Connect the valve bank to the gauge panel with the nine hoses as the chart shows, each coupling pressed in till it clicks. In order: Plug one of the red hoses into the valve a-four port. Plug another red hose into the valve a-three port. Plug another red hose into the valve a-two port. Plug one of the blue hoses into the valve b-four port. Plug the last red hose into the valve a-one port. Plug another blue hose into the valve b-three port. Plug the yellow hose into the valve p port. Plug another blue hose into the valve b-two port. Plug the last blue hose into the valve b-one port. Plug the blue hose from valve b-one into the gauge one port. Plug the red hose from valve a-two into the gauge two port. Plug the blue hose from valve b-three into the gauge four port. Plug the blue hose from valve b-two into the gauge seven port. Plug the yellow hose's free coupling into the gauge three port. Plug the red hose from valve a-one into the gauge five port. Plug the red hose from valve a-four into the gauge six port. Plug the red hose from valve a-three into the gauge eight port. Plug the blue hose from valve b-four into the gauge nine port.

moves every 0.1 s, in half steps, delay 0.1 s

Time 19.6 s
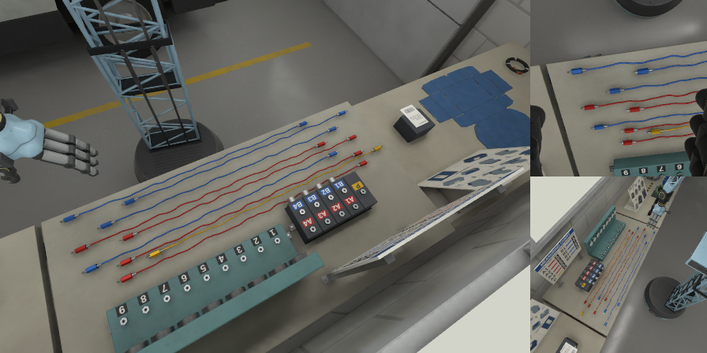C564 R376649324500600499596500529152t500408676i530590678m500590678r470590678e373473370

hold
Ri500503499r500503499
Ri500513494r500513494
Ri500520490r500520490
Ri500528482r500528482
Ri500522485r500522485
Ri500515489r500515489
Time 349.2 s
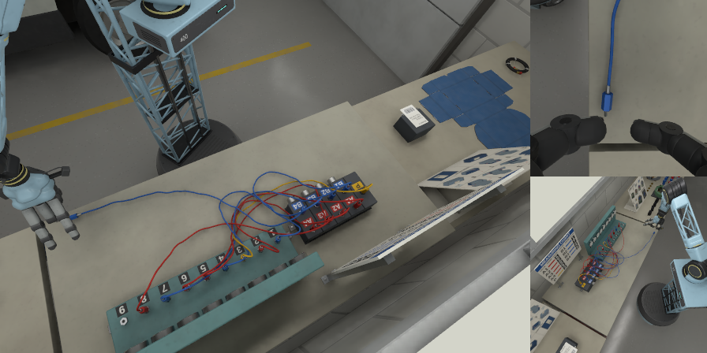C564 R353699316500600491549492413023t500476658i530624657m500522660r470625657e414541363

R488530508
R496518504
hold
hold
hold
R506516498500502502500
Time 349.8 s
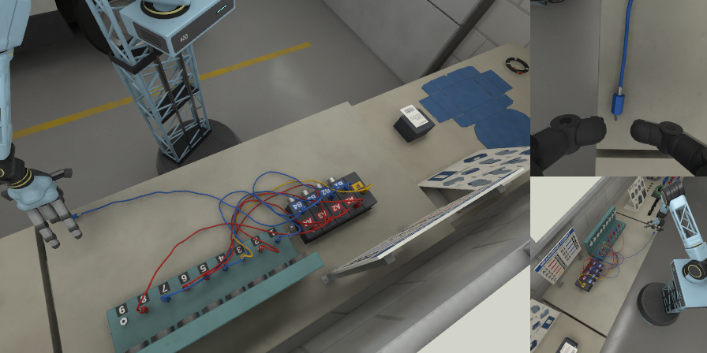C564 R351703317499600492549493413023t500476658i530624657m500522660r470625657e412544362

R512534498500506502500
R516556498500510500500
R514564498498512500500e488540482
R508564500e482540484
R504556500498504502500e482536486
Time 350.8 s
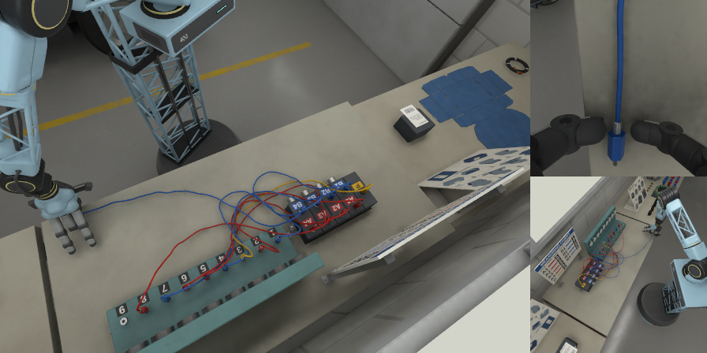C564 R354723316497600492543493410023t500476658i530624657m500522660r470625657e410557356

Rt500502500m500498500
R500500500t500505500m500495500
hold
Rt500504500m500495500
Rt500504500m500495500
Rm500495500
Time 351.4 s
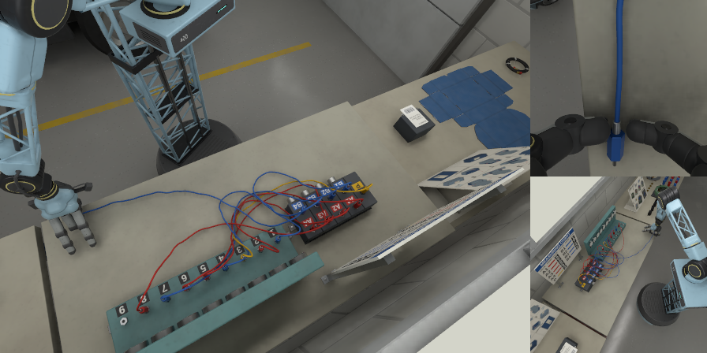C564 R354723316497600491543493410013t500480658i530624657m500516660r470625657e410557356

Rt500504500m500495500
Rt500504500m500495500
Rt500504500m500495500
Rt500502498m500495497r500499501
R500496500t500503497i500497503m500494496r500495504
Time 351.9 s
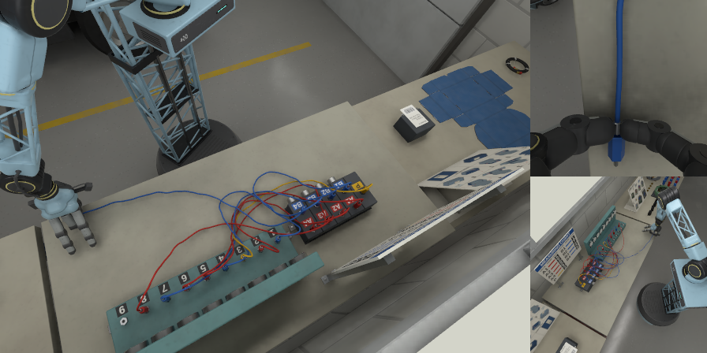C564 R354722316497600491543493410003t500485659i530624657m500511661r470625657e410557356

R500480500t500503498i500496504m500494497r500494505
R502460498498502498500r500494505
R506440494494508494500t500504499i500496503r500495504
R508430490490516488500t500504498m500494497r500495504
R510436488488524482500t500505497i500499501m500493496r500494504e470442534
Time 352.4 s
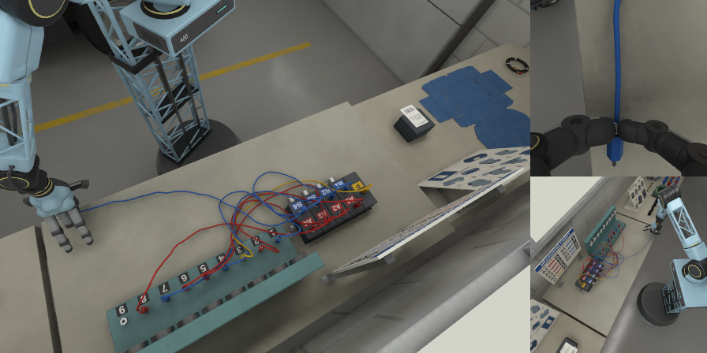C564 R355714315499599489539490409000t500485658i530617663m500509660r470617663e410549360

R510446488486528478500t500506497i500501499m500492495r500494504
R514454486486528474500m500491495r500495503
R514456484486528474500m500490495
R518458480486528472500t500507496i500498501m500489494r500499501
R520460478486528472500i500497502m500488493
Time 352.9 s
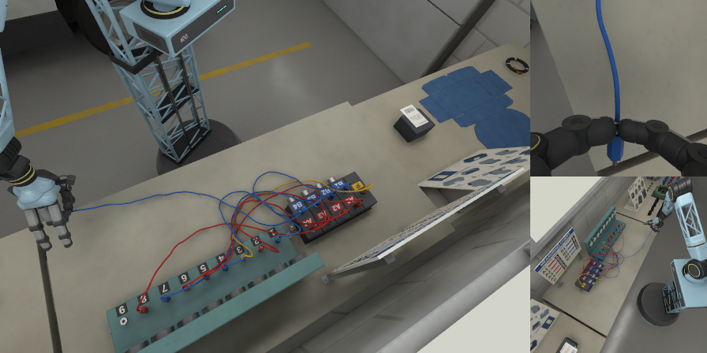C564 R358701311514596476513474404000t500486658i530616664m500509660r470610667e400538368

R522462474484528472500t500508495i500496502m500487492r500501500
R524464474484526470500t500509495i500497502e452480526
R528468470486526470500m500486492e452486524
R530468468486524468500i500499501m500485491e458492520
R534472464486524468500e462498516
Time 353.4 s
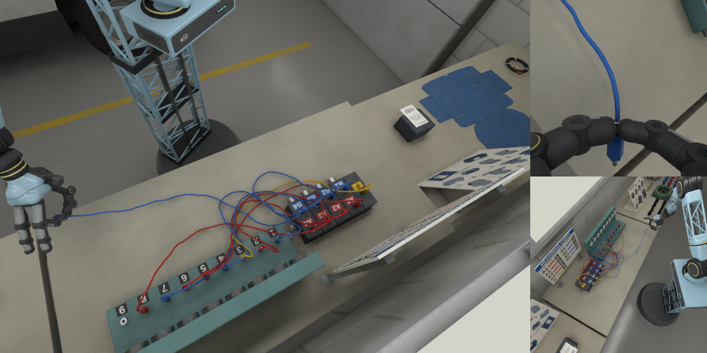C564 R364692304528587460483463409000t500486658i530612667m500509660r470612667e391534374

R534476464484524468500t500510494i500498501m500484490r500499501
R536480460484522468500
R538482460486522468500t500511493i500498501m500483488r500498501
R540484458486522466500
R542484458486520466500t500512493i500499501m500481488
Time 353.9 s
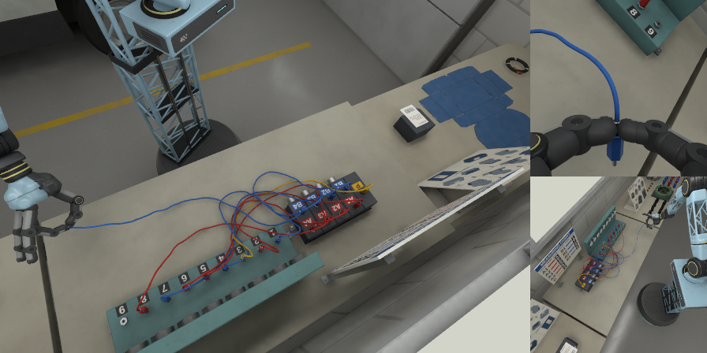C564 R374685294540572443455461419000t500486658i530609668m500509660r470610668e383536375

R540486456484520466500t500513492i500498501m500480487r500498501
R542488454486520466500
R544494452486520466500i500498501m500479486r500498501
R542492452486520466500
R544496452484520466500t500514491i500499501m500478485r500498501
